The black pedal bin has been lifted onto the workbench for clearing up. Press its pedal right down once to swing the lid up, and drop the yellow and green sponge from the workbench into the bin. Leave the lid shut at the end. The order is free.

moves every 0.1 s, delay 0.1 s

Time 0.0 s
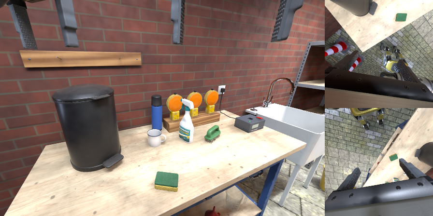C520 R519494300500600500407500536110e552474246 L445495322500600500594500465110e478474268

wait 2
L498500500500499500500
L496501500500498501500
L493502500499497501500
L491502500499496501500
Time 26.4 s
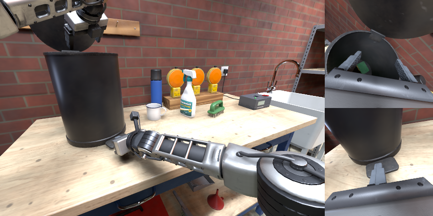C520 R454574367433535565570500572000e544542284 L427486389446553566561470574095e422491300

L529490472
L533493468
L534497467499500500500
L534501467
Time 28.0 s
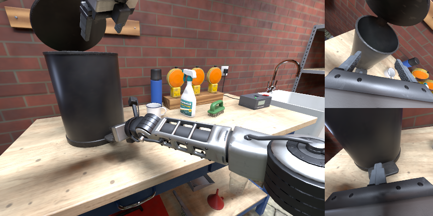C520 R455563366434537565570500572000e546535284 L456482360446553565561471574095e428482293

hold
hold
L500500499
hold
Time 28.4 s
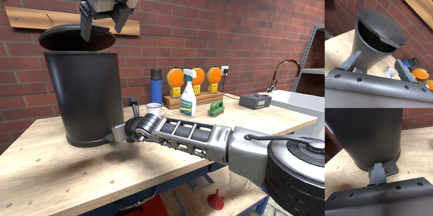C520 R455563366433537565570500572000e546535284 L456482360446553565561471574095e428482293

hold
hold
R513498494500501498540 L500500500500500500515
R527495488500503496540
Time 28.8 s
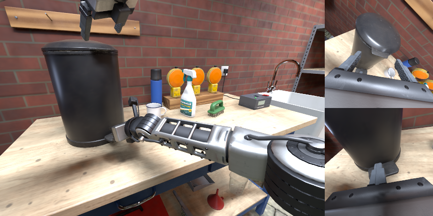C520 R455563366434537565570500571000e546535284 L456482360446553565561471574095e428482292

R540492482500505496540
R546491477499506495540 L501502500
R550490476499506494540 L501514502498500500500
R550490476499506494532e547483486 L501528503495500499500
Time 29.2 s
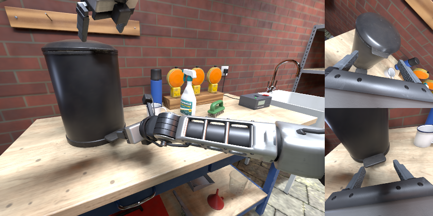C520 R473559358442542570575495566089e564531283 L456483360446553565561471574110e428482293

R550491476499506494500e543481483 L500542504493500498500
R551492476499506493500e541482480 L500551504491500497500e490511507
R551492476499506493500e540483477 L500554505490500498500e492509506
R551491475499506494500e538483474 L501554504491500498500e493511509
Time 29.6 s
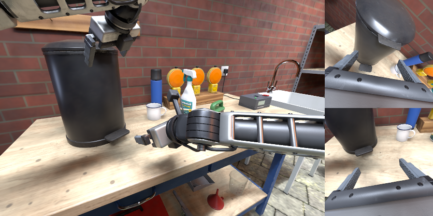C520 R494555347452547574580488559110e583524276 L456502362447562559560478577110e424487296

R551491475499506494500e536484471 L501555504491500497500e493516512
R550492476499506494500e533485469 L501555505490500497500e495518514
R544493479499506494500 L501554505490500497500e496518514
R536494483499505495500 L501554504491500498500e497518514
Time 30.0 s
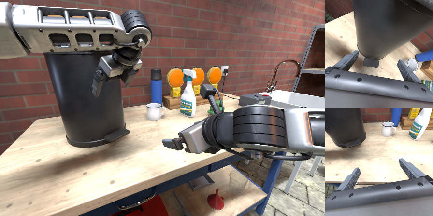C520 R516551337463551578584482551110e599518263 L457526364450571549559487579110e422493301

R526496488499503496500 L500554504491500498500e498519513
R518498492 L501553504491501498500
R509500496499501499500 L501546504492500498500
R503499499500501499500 L500537503493500498500
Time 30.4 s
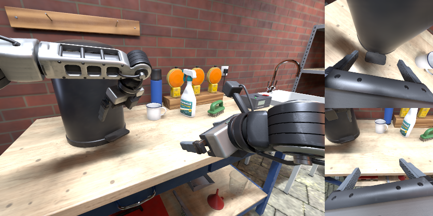C520 R526549332468553579585478548110e606515255 L457549366452578540560496580110e421501307

L500527502495500498500
L500518501497500499500
L501509501
hold
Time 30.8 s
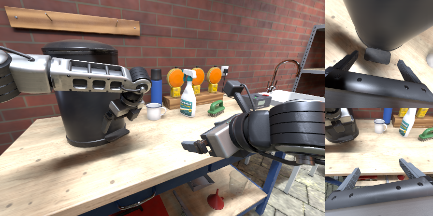C520 R526549332469553579585478548110e606514254 L457559366453582534559500581110e421506310

hold
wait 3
L500499500
hold
hold
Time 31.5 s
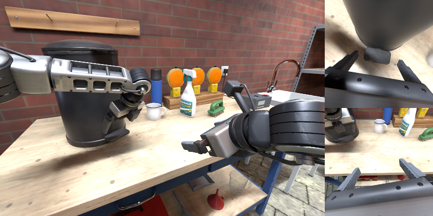C520 R526549332469553579585478548110e606514254 L457559367453581534559500581110e422506310

hold
L497510502
L494521503
L493527504
L494525504
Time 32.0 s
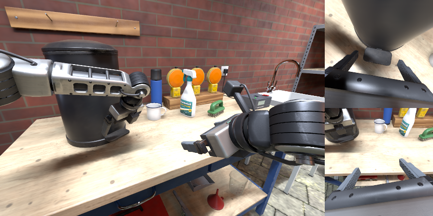C520 R526549332469553579585478548110e606514254 L456564367453581534559500581110e421508311

L495520504
L496514503
L498507501
hold
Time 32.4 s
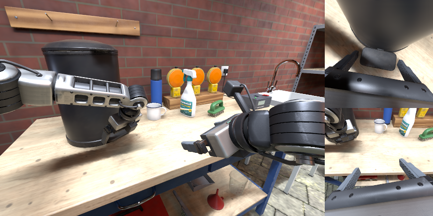C520 R526549332469553579585478548110e606514254 L454572369453581534559500581110e420512312

hold
L500500500500500500466
hold
hold
hold
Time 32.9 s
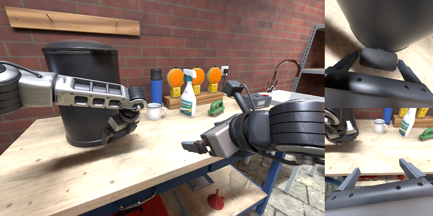C520 R526549332469553579585478548110e606514254 L454573369453581534559500581109e420512312

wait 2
L499500501
L496500504
L491500508
L485500514
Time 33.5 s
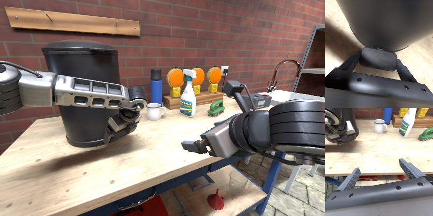C520 R526549332469553579585478548110e606514254 L453573369453582534559500581095e420512313

L480500519e491509500
L478499520e490512500
L479499519501500501500e493509500
L479498519
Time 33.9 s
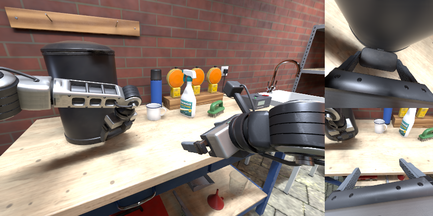C520 R526549332469553579585478548110e606515254 L448574375454583533559500581095e417516313

L479498519
L481498517
L485497513
L490497509
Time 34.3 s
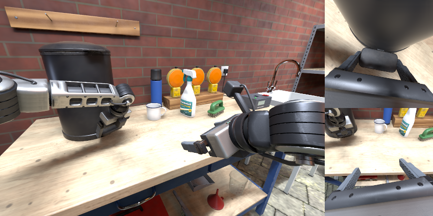C520 R526549332469553579585478548110e606514254 L441574381455583533559501581095e415518312

hold
hold
hold
L498497501501500501515
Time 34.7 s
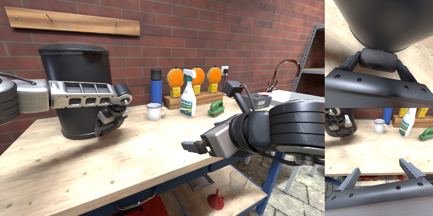C520 R526549332469553579585478548110e606514254 L439574383454583533559500581095e415518312

hold
hold
hold
L501498500
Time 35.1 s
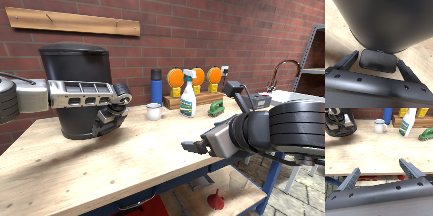C520 R526549332469553579585478548110e606515254 L439573383454582534559500581110e415518312

L503489498
L507478496
L513469491
L518464487
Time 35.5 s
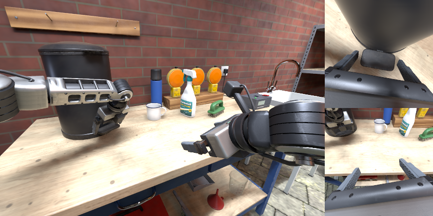C520 R526549332469553579585478548110e606515254 L440568382454582534559500581110e415516312

L523466483
L528470480
L530474477
L530477477
